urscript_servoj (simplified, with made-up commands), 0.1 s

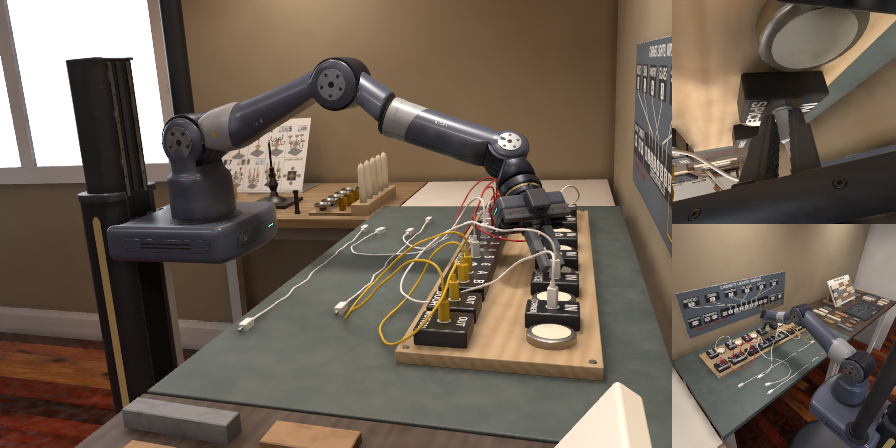R joints 4 79 31 -51 53 84, 795 -194 882, 35 -65 -67, 88 47 0, 12. Torso joints 524. Base. Camera 815 -1194 1187, -34 91 -22, 94 33 -7
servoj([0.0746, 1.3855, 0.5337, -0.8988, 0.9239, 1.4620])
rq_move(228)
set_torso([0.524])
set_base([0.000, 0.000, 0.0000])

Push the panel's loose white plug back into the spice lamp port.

servoj([0.0735, 1.3861, 0.5322, -0.8983, 0.9260, 1.4611])
rq_move(193)
set_base([0.000, 0.000, -0.0001])
